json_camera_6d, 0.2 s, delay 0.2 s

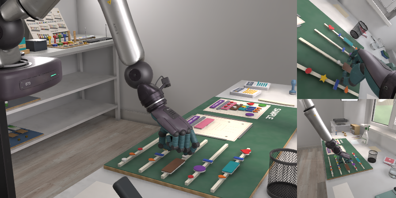R 76 149 1028, -1 96 29, 85 16 -50, 21, tips 17 22 107, 17 72 108, 7 44 74, -10 41 66, -21 39 59. Camera 1216, -1 -96 -28
{"arm": {"position": [0.076, 0.149, 1.028], "rotation": [0.525, -0.241, 0.816, 0.851, 0.160, -0.500], "gripper": 0.021, "thumb": [0.017, 0.022, 0.107], "index": [0.017, 0.072, 0.108], "middle": [0.007, 0.044, 0.074], "ring": [-0.010, 0.041, 0.066], "little": [-0.021, 0.039, 0.059]}}

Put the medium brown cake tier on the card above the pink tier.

{"arm": {"position": [0.065, 0.177, 0.997], "rotation": [0.524, -0.242, 0.817, 0.852, 0.139, -0.505], "gripper": 0.021, "thumb": [0.016, 0.023, 0.107], "index": [0.017, 0.072, 0.108], "middle": [0.007, 0.044, 0.074], "ring": [-0.010, 0.041, 0.066], "little": [-0.021, 0.039, 0.059]}}
